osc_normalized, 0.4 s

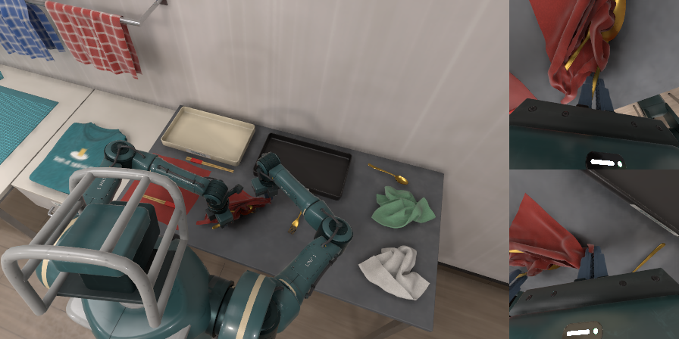R 508 -108 48, 0 -1 -100, 64 -77 1, 3. L 369 16 33, 0 0 -100, -66 -75 0, 8. Base. Camera -62 -287 1122, 52 21 -83, 34 -94 -3

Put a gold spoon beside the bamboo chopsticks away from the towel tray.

[0.007, -0.015, -0.001, 0.000, 0.000, 0.000, 0.91, -0.025, 0.017, -0.001, 0.000, 0.000, 0.000, 0.92, 0.000, 0.000, 0.000]
